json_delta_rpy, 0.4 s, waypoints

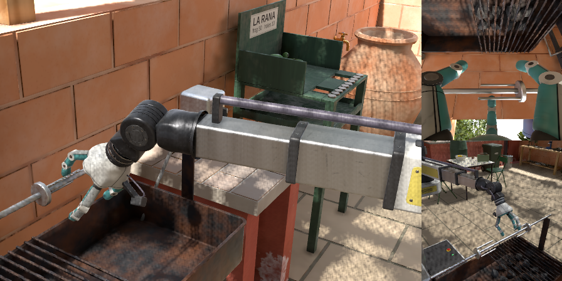R 199 -853 1032, 0 -65 -76, 87 -38 33, 95, tips 0 -56 146, 49 28 146, -47 27 146. Camera 887 -151 1580, -79 -47 -41, -52 85 4

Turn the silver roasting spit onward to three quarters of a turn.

{"arm": {"position": {"x": 0.0, "y": -2.1, "z": 5.1}, "rotation": {"roll": -1.6, "pitch": 0.1, "yaw": 0.0}, "grip": 0.65, "index": {"index_x": 0.2, "index_y": 0.2, "index_z": 0.0}, "middle": {"middle_x": 3.5, "middle_y": -2.2, "middle_z": 0.1}}}
